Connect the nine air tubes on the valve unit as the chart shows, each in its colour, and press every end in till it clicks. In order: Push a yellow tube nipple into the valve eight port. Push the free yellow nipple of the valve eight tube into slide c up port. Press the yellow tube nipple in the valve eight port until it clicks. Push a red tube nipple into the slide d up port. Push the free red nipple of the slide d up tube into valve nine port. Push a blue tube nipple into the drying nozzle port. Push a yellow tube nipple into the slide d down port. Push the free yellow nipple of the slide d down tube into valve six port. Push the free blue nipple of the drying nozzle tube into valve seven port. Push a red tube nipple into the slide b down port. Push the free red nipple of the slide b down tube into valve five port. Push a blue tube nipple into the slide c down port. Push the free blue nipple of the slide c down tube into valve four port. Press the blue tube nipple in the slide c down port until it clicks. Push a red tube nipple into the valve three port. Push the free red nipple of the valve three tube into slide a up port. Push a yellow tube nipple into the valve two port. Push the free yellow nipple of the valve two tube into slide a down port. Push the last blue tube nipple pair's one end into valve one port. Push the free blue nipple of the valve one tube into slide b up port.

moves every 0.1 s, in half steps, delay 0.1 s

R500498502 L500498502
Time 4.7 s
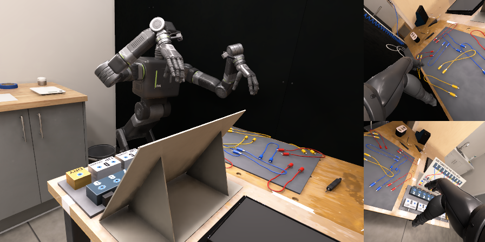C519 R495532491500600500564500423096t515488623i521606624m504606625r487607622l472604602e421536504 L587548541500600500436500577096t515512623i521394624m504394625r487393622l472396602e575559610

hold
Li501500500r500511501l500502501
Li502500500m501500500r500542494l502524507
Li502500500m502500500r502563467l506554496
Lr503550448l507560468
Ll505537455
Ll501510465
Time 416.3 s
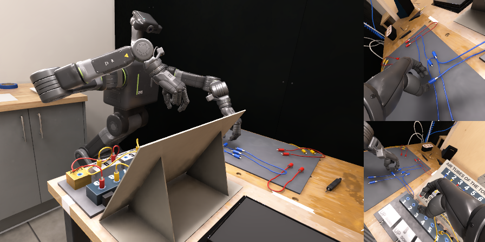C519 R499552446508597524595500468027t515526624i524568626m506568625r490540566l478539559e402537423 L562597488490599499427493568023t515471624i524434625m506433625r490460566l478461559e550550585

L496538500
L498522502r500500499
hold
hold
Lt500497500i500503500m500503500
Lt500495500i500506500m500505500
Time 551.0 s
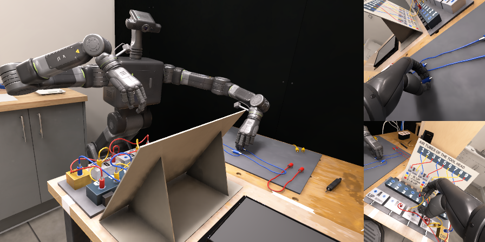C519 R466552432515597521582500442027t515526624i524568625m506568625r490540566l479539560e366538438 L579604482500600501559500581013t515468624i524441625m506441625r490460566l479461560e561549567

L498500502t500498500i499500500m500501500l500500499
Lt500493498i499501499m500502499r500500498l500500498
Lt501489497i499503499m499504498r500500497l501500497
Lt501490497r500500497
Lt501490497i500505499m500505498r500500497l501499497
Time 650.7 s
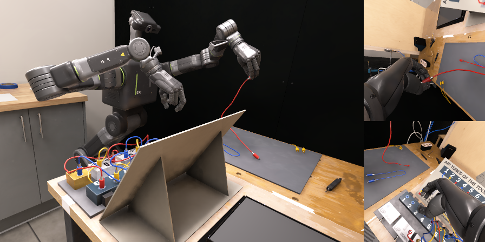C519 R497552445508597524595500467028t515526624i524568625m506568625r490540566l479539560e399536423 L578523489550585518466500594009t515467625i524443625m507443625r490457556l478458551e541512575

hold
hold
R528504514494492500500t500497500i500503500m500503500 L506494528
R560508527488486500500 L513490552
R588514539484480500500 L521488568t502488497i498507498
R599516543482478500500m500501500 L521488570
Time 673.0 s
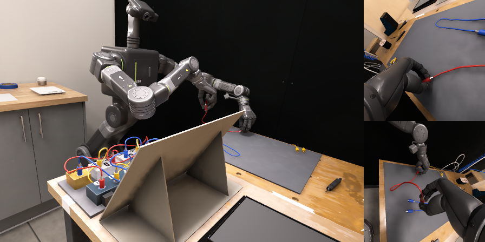C519 R536567514502600506598497518007t515535623i524558625m506557625r490542556l478541551e468553449 L594603537500600500474500597009t515467625i524443625m506443625r490457556l478458551e543550621

L498494500t500501500i500498500m500498500
L498478500t500502500i500497500m500498500
L496450500t500502500i500497500m500497500
R496496498 L494422498502496496500t501503500i500496500m500496500r500501502l500501501
L488408494506490488500t501507499i500491500m500491500r501503503l501502505
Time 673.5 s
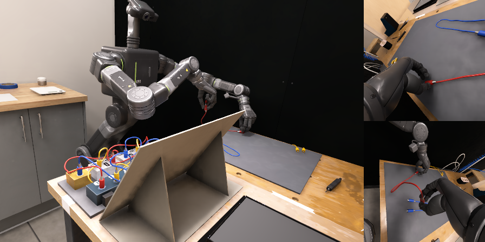C519 R536567514502600506598497518007t515535623i524558625m506557625r490542556l478541551e467553449 L595600537500600500474500597015t514470625i524440625m507440626r490457556l478458551e543548622

R506486498 L484414492508484482500t501508499i500490500m500490500r500502506l500501503e506452516
R526462500504500500500 L482434492508482478500t500505499r500501504l501502503
R546438499506502502500 L486456494508482480500l501502503
R556426499506502504500 L486470494506486484500r500500502
R556424499506500502500 L490480496504490490500r500500502l500500502
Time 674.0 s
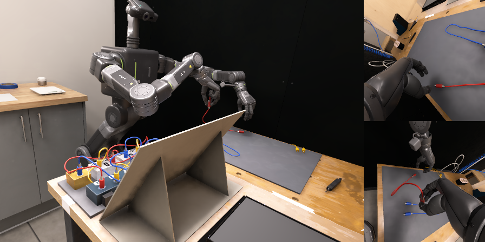C519 R541561514501600508598497518007t515535623i524558625m506557625r490542556l478541551e471549451 L592582536514599506462500593034t515478624i524429625m507429626r490460562l479461556e544539625

R554426499506500502500 L494490498r500500502l500500502
R548432497506500502500 L496494498502498498500r500500502
R540440498506502502500 Lr500500502
R534446494 Lr500500502l500499501
R528448492504500500500
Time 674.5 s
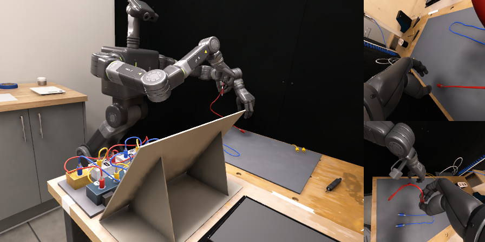C519 R555543514498599514598500517007t515536623i524558625m506557625r490542556l478541551e480536459 L591579535519598509458500591034t515478624i524429625m507428626r490460565l479462559e544538625

R522452484504500500500
R510460478504500500500
R496470470t501511497i498493498r500501499
R484482468
R476494468
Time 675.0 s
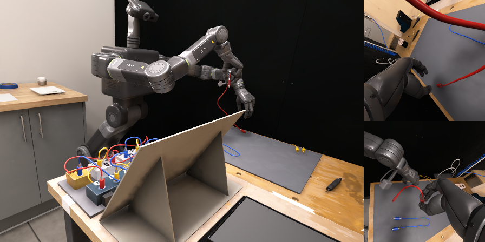C519 R560533510497599517598500518007t515536623i524558625m506557625r490542556l478541551e482529461 L591579535519598509458500591034t515478624i524429625m507428626r490460566l478461560e544538625

R474500472t501507498i499496498m500496498
R476498476
R480496480
R484498484t500507498m500497499
R490498490
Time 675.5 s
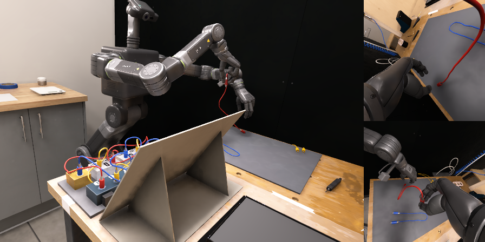C519 R555532503498599517599500517008t516535624i523558625m506557625r490543556l478541551e478531456 L591579535519598509458500591034t515478624i524429625m507428626r490460566l478461560e544538625

hold
hold
hold
R496498500
hold
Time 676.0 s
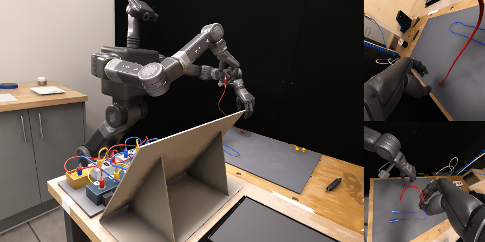C519 R554532502497599517598500517008t515535624i523558625m506557625r490543556l478541551e478531455 L591579535519598509458500591034t515478624i524429625m507428626r490460566l478461560e544538625

L498496500
hold
hold
L500522500500506496500
L504546502502512494500
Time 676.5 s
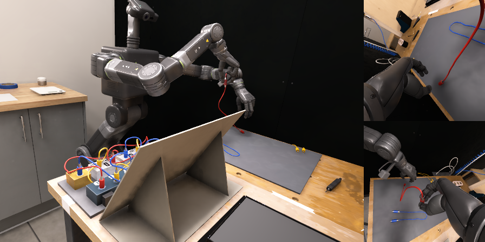C519 R554533502497599516598500517008t515535624i523558625m506557625r490543556l478541551e478531455 L592579535519598509458500591034t515478624i524429625m507428626r490460566l478461560e544538625

L506562504504516492500
L506554502502514492500
L502548502502512492500
L502534502502510494500
L500518502
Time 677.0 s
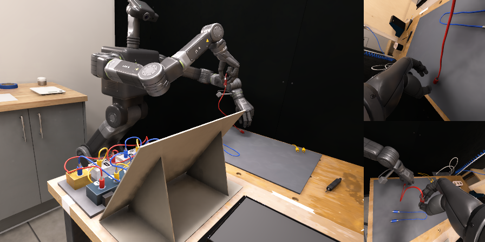C519 R554533502497599516598500517008t515535624i523558625m506557625r490543556l478541551e478531455 L594593536526596508469500595034t515478624i524429625m507428626r490460566l478461560e543543626

L498506500
hold
hold
L488514496t500498500i500502500m500502500
L482528494t500497500m500503499
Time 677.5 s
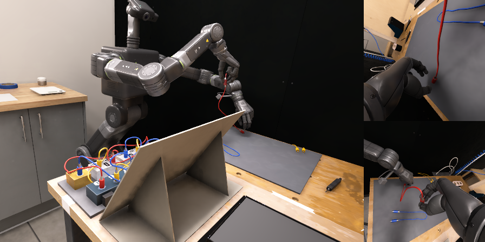C519 R554533502497599516598500517008t515535624i523558625m506557625r490543556l478541551e478531455 L594595536527596508470500596034t515478624i524429625m507429626r490460566l478461560e543544626

Rt499507498i500496499 L484536496t500499500m500502500
L494530498500498500500t500497500i500502500m500502500
L498518500t500500501i499500500m499500500
Li500499500
Lt500501500i500499500m500499500
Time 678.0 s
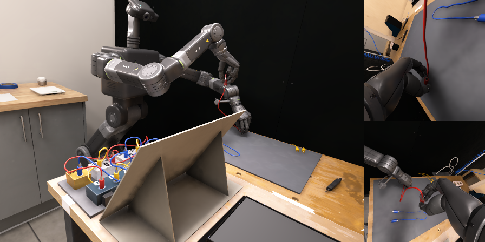C519 R554533502497599516598500517008t515535624i524558625m506557625r490543556l478541551e478531455 L592603536527596509470500595029t515475625i523431625m506431625r490460566l478461560e542548626

Lt500496499i500503500m500503500
Rt500508498m500496498 Lt500493499i500505500m500505500
Ri499496499 Lt500495500i500505500m500505500
Rt500509497i499495499m500495498 Lt500496500i500505500m500505500
Rt500510497 Lt500497500i500505500m500505500
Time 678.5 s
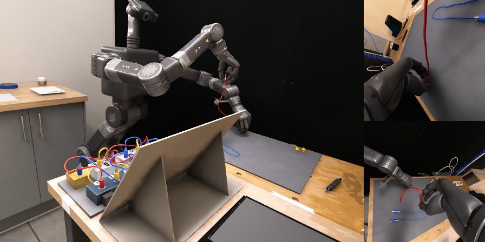C519 R554533502497599516598500517008t515535624i524558625m506557625r490543556l478541551e478531455 L592603536527596509470500595019t515470624i524436625m506436625r490460566l478461560e542548626

Lt500497500i500505500m500505500
Ri499494498m499494498 Lt500496500i500505500m500505500
Rt501510497 Lt500496500i500504500m500504500
Lt499500500i500501500m500501500
Rt501511497m500494497 Lt500495498i499503498m500502498r500500499l501500499
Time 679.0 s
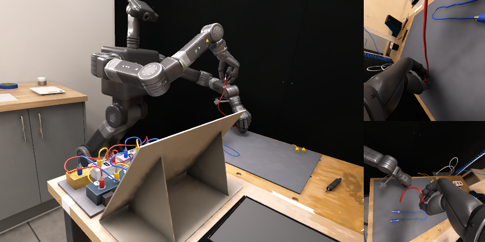C519 R554533502497599516598500517007t515535624i524558625m506556625r490543556l478541551e478531455 L592603536527596509470500595010t515467625i524442626m506442626r490460566l478461560e542548626

Lt501489496i499505498m500504497r500500497l501500497
Lt502486495i499506498m500506497
L498498498t501487496r500500497l501500497
Lm500506498r500500497l500500498
Li499507498r500500497l500500498
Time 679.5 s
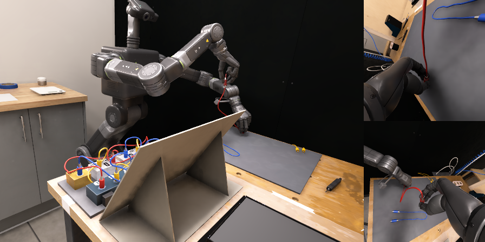C519 R554533502497599516598500517007t515535624i524558625m506556625r490543556l478541551e478531455 L592603536527596509470500595007t516465624i524443625m506442625r490460563l479461556e542548626

Lr500500497l500500498
Re492486490 Lr500500497l500499498
Re486462480
Re480448474 Lr500499498l500499498
Rt501512496e478448476 Le502494500
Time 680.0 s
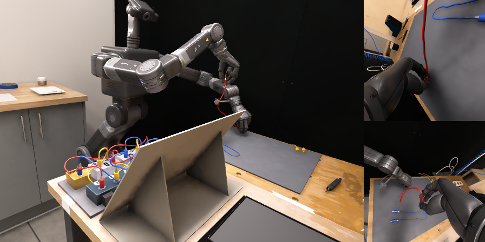C519 R554533502497599516598500517007t515535624i524558625m506556625r490543556l478541551e476528453 L592603536527596509470500595007t515465624i524443625m507442625r490460558l479460553e542548626

Ri498493498e478448480
R498496500502500500500e478448484 Lr500499499l500499499
Ri499493497e478444488 Le500500498
Re480450492
Lr499499499
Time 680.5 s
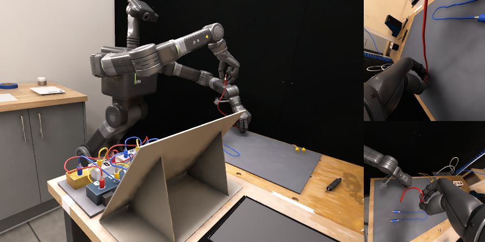C519 R554533502497599517598500517007t515535624i524558625m506557625r490543556l478541551e471514448 L592603536527596509470500595007t515465624i524443625m507442625r490459557l478458551e542547626

R496498498t501510496i499495498m500495497
Rt501508498i499496499m500496498
hold
hold
hold
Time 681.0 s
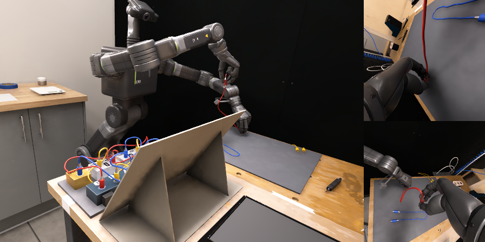C519 R554532502497599517598500517007t515535624i524558625m506557625r490543556l478541551e469511447 L592603535527596509470500595007t515465624i524443625m507442625r490458556l478458551e542547626

L498466500
L496436498
L486412486498498498500
R492500496500502500500 L470412474496496500500
R476508474504504500500 L451420457494492498500
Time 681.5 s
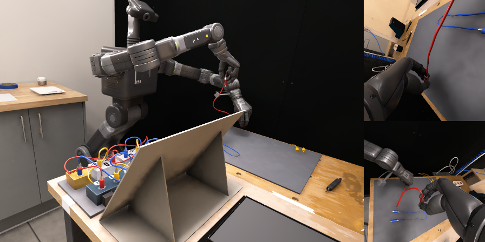C519 R554532502497599517598500517007t515535624i524558625m506557625r490543556l478541551e469511447 L591590534527596508469501595007t515465624i524443625m507442625r490458556l478458551e543543626

R459518448508508500500 L437434443492490498500
R443528427510510500500 L429446433492488498500e512486460
R435532419512510500500 L427452431492486498500t502488496m499506497r500499500e511488456
R431534417512512500500 L425458431490486498500e511492446
R431534419512512500500 L425464433490486498500e511496438
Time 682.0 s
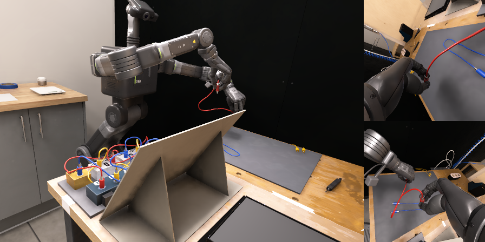C519 R542539487499597525600499510007t515535624i524558625m506557625r490543556l478541551e456517436 L575575519528596504459508591007t516465624i524443625m506443625r490457556l478458551e546539619

R431534419512512500500 L425466431490486498500
R433534417512512500500t502508497 L423474431490486498500
R433534417512512502500e404528471 L423484429490486498500
R433534417512512502500e398522477 L421496429490486498500
R433536419512512500500e402520485 L423510431490486498500
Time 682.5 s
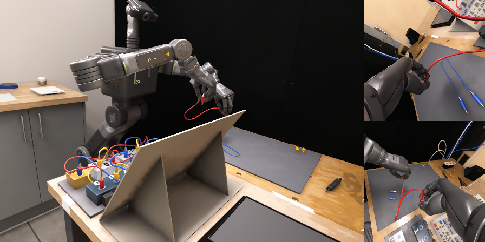C519 R525548466502594535600498498007t516535624i524558625m506557625r490543556l478541551e431526425 L556569501529596499448517584007t516465624i524443625m506443624r490457556l478458551e547539601

R435538421512512500500e402520491 L427520437490488498500
R435542423512510502500 L437522445492490498500
R437544423512510502500 L447518453492490498500
R439550427512510500500 L458516462494492498500
R443556433510510500500 L468512472496494498500
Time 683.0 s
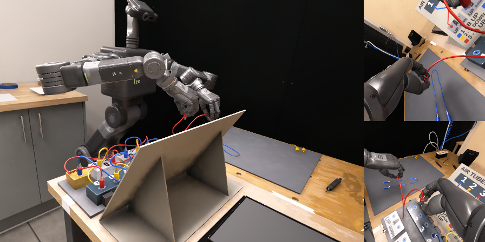C519 R508559446506589544599499488007t516535624i524558625m506557625r490543556l478541551e407531423 L539574485531595495440524577007t516465624i524443625m506443624r490457556l478458551e543544580

R453570445508510500500 L482504486
R466582458506508502500
R482584480 L500498504498500500500
R494576494 L500500504
R500562504t501509498i498494498
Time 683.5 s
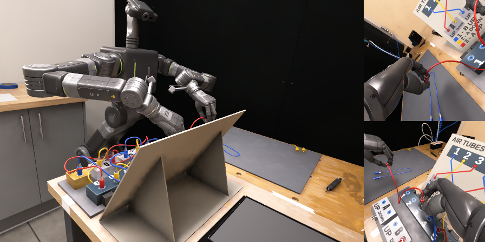C519 R500578434509587549598500482007t516535624i524558625m506557625r490543556l478541551e394534425 L536576482532595494439526575007t516465624i524443625m506443624r490457556l478458551e541546575

R500546504
R498524502 Li498507497m500504498
hold
hold
hold
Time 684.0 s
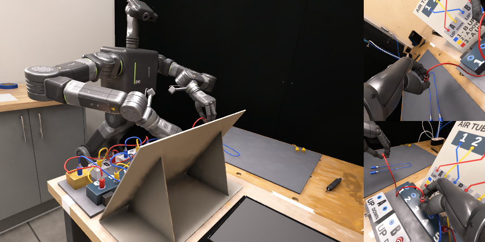C519 R499587435508587549598501482007t516535624i523558625m506557625r490543556l478541551e395537425 L536576482532595493439526575007t516465624i524443625m506443624r490457556l478458551e541546575

hold
R500498502500500498500
L500498504
L502498506
hold
hold
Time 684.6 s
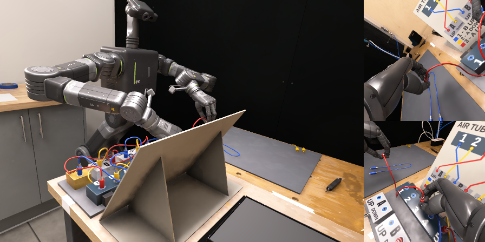C519 R500587434509587549598500482007t516535624i523558625m506557625r490543556l478541551e395537425 L536576482532595493439526575007t516465624i524443625m506443624r490457556l478458551e541546575

Rt500508497i499495498m500497499
hold
hold
R498500504500502496500
R498504504500506490500
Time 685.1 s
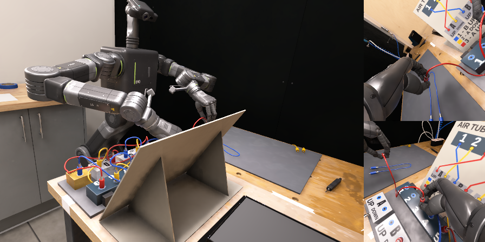C519 R500587434509587549598500482007t515535624i523558625m506557625r490543556l478541551e395537425 L536576482532595493439526575007t516465624i524443625m506443624r490457556l478458551e541547575

R498508504500508486500
R498508504500508486500
R498508504
R500508502500502496500
R502510504
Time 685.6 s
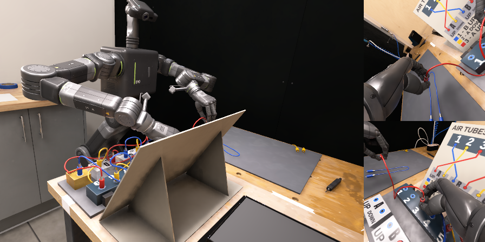C519 R500589435520585548597491477007t515535624i523558625m506557625r490543556l478541551e391537426 L536576482532595493439526575007t516465624i524443625m506443624r490457556l478458551e541547575

R500510504
hold
R498502502t501509497i499494498m500496498
Rt501511497m500495498
Rt501512496i499493497
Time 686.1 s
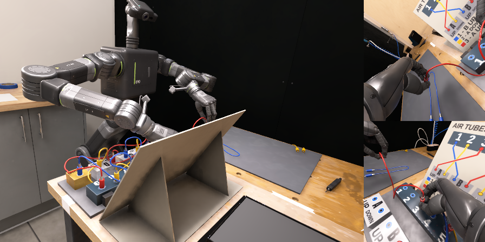C519 R500591435520585548597490477007t515535624i523558625m506557625r490543556l478541551e391537426 L536576482532595493439526575007t516465624i524443625m506443624r490457556l478458551e541547575

Lt500488496m500504499
R498502504t501517494i498491497m499492496
R498506504t502522492i498488496m499489495
R498510504500500504500t502522491
R500512504502500510500t502522491i498488495
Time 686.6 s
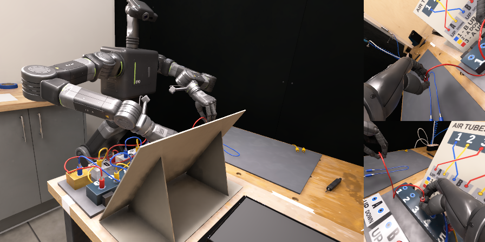C519 R500591435521585548597490477006t516536624i523558625m507557625r490543556l478541551e391537426 L536576482532595493439526575007t515465624i524443625m506443625r490457556l478458551e541547575

R502512504498500512500m499488494
R502512508490500510500e514492496
R498512514484500502500e500492500
R492514512486498490500e482496504
R488516510494498482500e476498506
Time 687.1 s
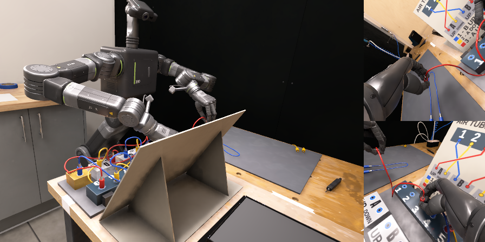C519 R500592435517588544597493476006t516537623i524558625m507557625r490543556l478541551e393536426 L536576483532595493439526575007t515465624i524443625m506443625r490457556l478458551e541546575

R486518504506498482500
R490516498516498486500t502523491i497488496m498487494
R494516494522500496500
R500514494522500508500
R504512496516498520500
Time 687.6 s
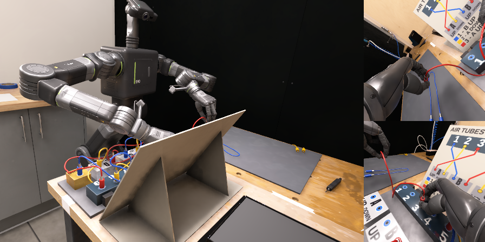C519 R499593435528583549595482476005t516538623i524559626m507558626r490543556l478541551e389537427 L536576483532595493439526575007t515465624i524443625m506443625r490457556l478458551e541546575

R508510500508498524500 Lt502488496m500505498
R510510504494498524500
R508510508484500518500
R502510510480500504500
R496510510486500494500
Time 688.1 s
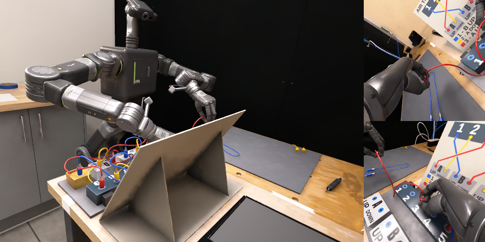C519 R500593434515585551597497477006t517537624i524558626m507557625r490543556l478541551e394537425 L536576483532595493439526575007t515465624i524443625m506443625r490457556l478458551e541546575

R494514506498500490500
R494514504504500492500
R496514502
hold
hold
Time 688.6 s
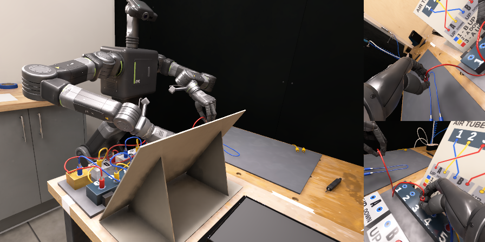C519 R500593435521585548597489476005t517537624i524559626m507557626r490543556l478541551e391537426 L536576483532595493439526575007t515465624i524443625m506443625r490457556l478458551e541546575

R498508504t501522491r500500501
R498504504t500511495i499494497m499495496r500500503l500500501
R500502504t499496500i500504499m500505499r500497505l501498506
R500500504t498489501i500508500m500510500r500498508l500498505
R500496504t498488501i500508500m500510501l500499503
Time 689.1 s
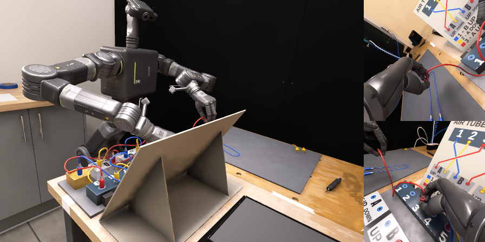C519 R500594435520585548597490476010t516536623i524561625m506560624r490541560l479540555e391537426 L536576482532595493439526575007t515465624i524443625m506443625r490457556l478458551e541546575

R498488502r500500504l500500502 L498498504500500502500
R496468498t500497500i500502500m500502500r500500502 L486496502496496508500
R496444492 L472494498490494516500
R496416490498496496500m500499500l500500502 L460492494486492522500
R498400490492492494500 L454492495484490524500e492516488
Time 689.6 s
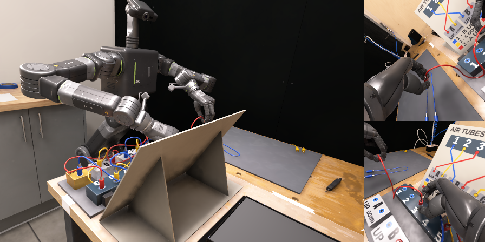C519 R499586433520586548597490477027t515526624i524568625m506568625r490541566l478540558e390535426 L533575482525596490435524572007t515465624i524443625m506443625r490457556l478458551e541548575

R502416496484488488500i500499500 L450492495484490526500
R508446502478484482500l501500501 L452490495484490528500
R510470504474480478500 L452492495484488528500
R512482506474478478500 L452494493482488528500
R512490508474478478500 L452494493482490526500
